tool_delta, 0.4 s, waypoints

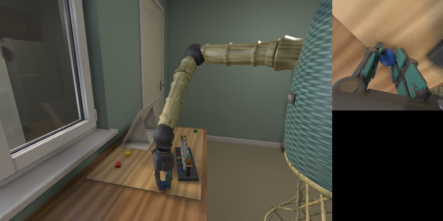R -7 523 616, 0 100 0, 95 0 32, 29. Base. Camera 563, 0 28 96, 100 -1 0

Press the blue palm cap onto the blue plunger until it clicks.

R513527407500500512490 B500500500
